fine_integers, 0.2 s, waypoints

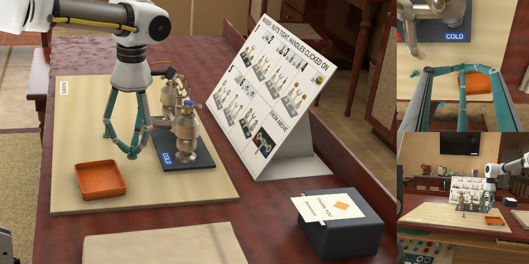R 519 -390 66, 0 0 -100, -57 -82 0, 6, tips 0 -10 199, 8 5 199, -8 4 199. Base. Camera 298 -1375 626, 31 83 -45, 94 -33 6
51938,-38998,6644,29954,-9448,41,602,0,-978,19866,832,463,19903,-790,417,19908,0,0,0

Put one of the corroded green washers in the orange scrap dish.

47461,-42277,8501,29962,-9484,-18,0,0,-508,19766,181,98,19674,-151,66,19679,-12,1,2
